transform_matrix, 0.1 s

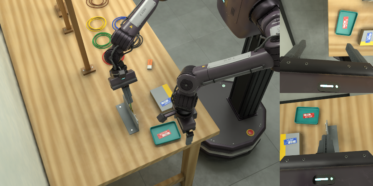R 624 146 134, -7 61 -79, 99 11 0, 0. L 480 384 206, 0 0 -100, 0 -100 0, 110. Camera 758 942 1363, -12 -55 -83, -95 30 -6
right matrix: -0.088 0.993 -0.074 0.624 0.785 0.114 0.608 0.146 0.613 -0.005 -0.790 0.134; gripper: 0.000
left matrix: 1.000 -0.001 -0.002 0.480 -0.001 -1.000 -0.002 0.384 -0.002 0.002 -1.000 0.206; gripper: 0.110

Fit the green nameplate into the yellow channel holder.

right matrix: -0.089 0.993 -0.072 0.624 0.785 0.115 0.609 0.146 0.613 -0.003 -0.790 0.131
left matrix: 1.000 -0.001 -0.001 0.480 -0.001 -1.000 -0.001 0.384 -0.001 0.001 -1.000 0.206
